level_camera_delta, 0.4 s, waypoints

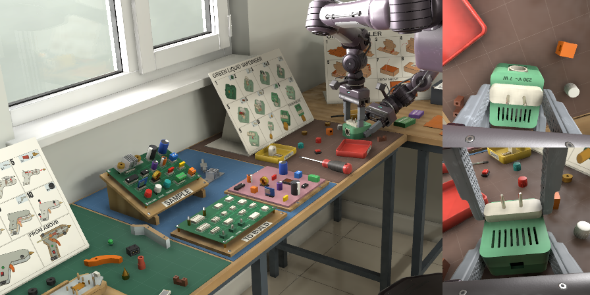R 440 720 1982, -81 45 -38, -42 0 91, 66. L 415 680 1970, 0 100 0, -43 0 90, 63. Base. Camera 1478, -2 36 93, 100 6 0

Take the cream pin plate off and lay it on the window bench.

R500502500500500500490 L500487500500500500490 B500500500
